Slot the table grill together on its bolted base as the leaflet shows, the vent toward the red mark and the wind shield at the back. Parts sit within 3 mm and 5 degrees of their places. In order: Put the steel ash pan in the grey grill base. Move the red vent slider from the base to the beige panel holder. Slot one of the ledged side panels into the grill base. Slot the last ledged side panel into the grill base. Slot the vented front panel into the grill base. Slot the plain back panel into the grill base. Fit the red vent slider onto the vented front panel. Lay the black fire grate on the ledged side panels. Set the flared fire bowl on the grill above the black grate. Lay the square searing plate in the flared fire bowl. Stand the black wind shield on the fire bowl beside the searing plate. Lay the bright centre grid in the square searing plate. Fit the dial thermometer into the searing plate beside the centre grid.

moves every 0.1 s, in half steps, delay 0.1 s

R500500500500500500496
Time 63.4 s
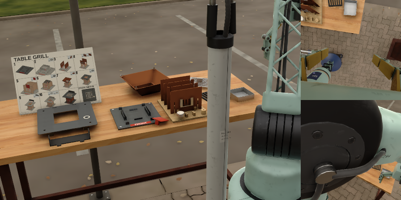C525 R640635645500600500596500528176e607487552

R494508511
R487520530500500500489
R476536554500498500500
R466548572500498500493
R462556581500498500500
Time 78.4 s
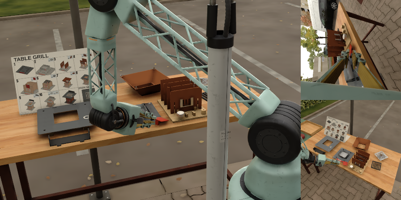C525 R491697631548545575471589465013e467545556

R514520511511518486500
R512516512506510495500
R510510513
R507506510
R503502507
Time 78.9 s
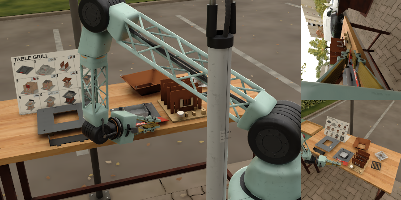C525 R495702632565531569479595477013e460560561

R502502504
hold
R501502502
hold
hold
hold
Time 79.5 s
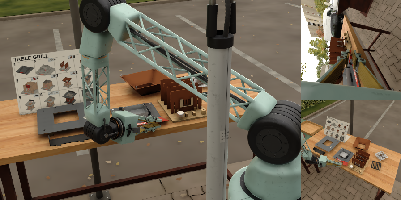C525 R496702633565531570479595477013e460560562

R507504510
R516506521502500499500
R521510528
R520510526
R521510521
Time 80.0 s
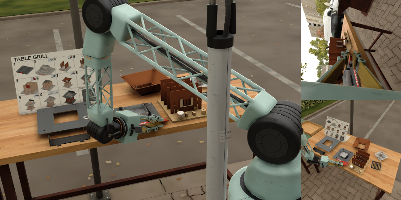C525 R499704637565530570479595478013e462562566

R517508519
R511504510
hold
R500500500
R498500501500500500487
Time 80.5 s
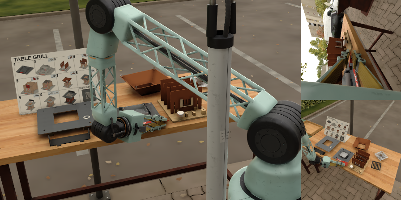C525 R502705641565530570479595478013e464563570

R500500500
hold
hold
hold
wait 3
R500478500
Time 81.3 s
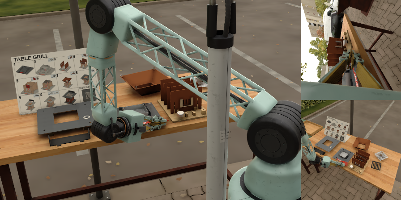C525 R502705641565530570479595478002e464563570

R500458500498498501500
R501452502492490508500
R502460504486480513500
R506468504482476519500
R508470503479474522500
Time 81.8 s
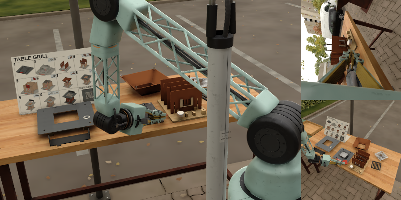C525 R502697641558536573477593472002e470550567

R511474506476476524500
R514474507474476525500
R517476508473478527500
R517476510473478527500
R520478511473480527500
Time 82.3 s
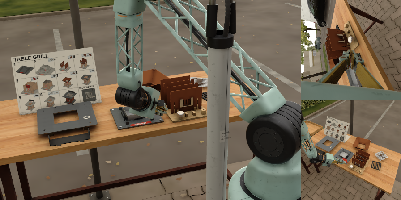C525 R505690642533559574468581450002e493524566

R521478513473480527500
R524480514472478526500
R526480515471476524500
R527480516470474520500
R530480517468474517500
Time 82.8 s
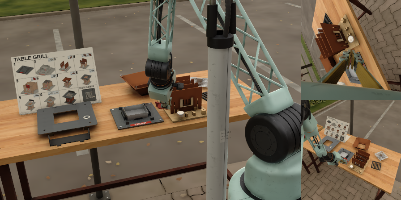C525 R510685645509576564464562430002e524506567

R532482517470472511500
R532484518472472506500
R532484518474472501500
R530486517475472498500
R528488518477470497500
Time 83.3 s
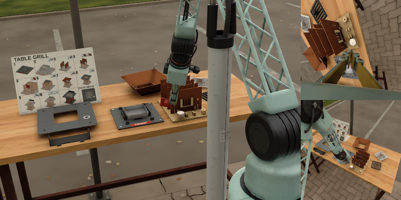C525 R518681649488591540481537409002e548498568

R526488519479468496500
R528492518480468494500
R530492519480468489500
R532494518480470485500
R532494517483470481500
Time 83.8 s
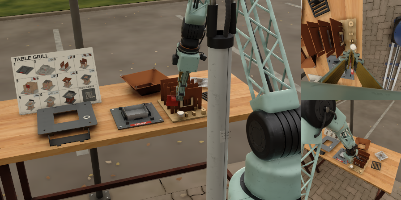C525 R526678653485597517510519402002e557499573

R532498518486474478500
R536498521488478477500
R548502529492488482500
R561508534496502491500
R556520532499508498500
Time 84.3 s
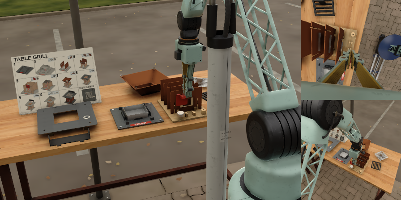C525 R534677657497600502532503405002e557504581

R540530521500508500500
R520536511501504497500
R506532504
R498524501
R498518501
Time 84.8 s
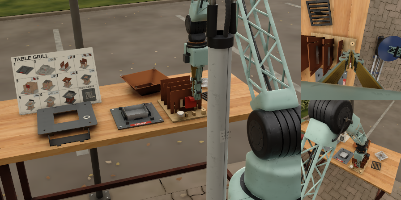C525 R545684663500600500527500404002e561509588

R500512500
R500508500
R498506501
R498504501
R500504500
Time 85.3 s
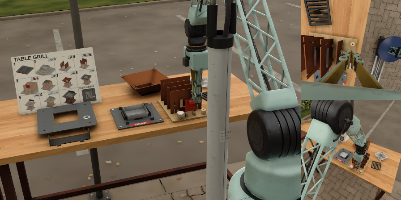C525 R545687663500600501527501404002e561511590

hold
hold
hold
R500502500
R500504500498500501500
R500506500
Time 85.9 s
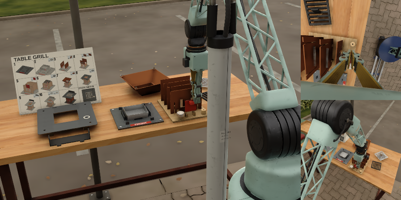C525 R545688663500600501527501404002e561511590

R500506500
R500506500
R500508500
R500508500
R500506500
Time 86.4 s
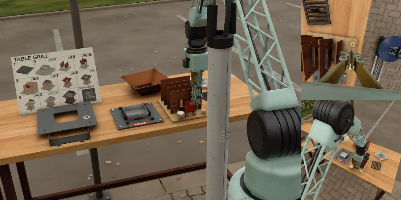C525 R545690663500600500527500404002e561513591

R499504498
R499504498
R500504500
hold
hold
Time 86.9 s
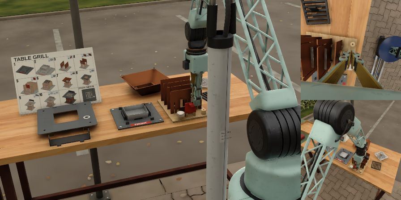C525 R545691663500600500527500404002e560513592

hold
R500506500
R500512500
R500516500
R500514500500500500510
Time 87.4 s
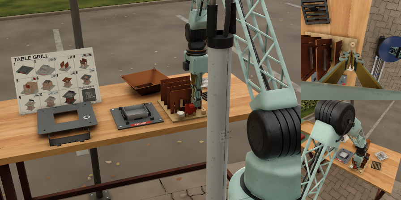C525 R545693663500600500527500404002e560514593

R500508500
R500504500
hold
hold
hold
R500478500
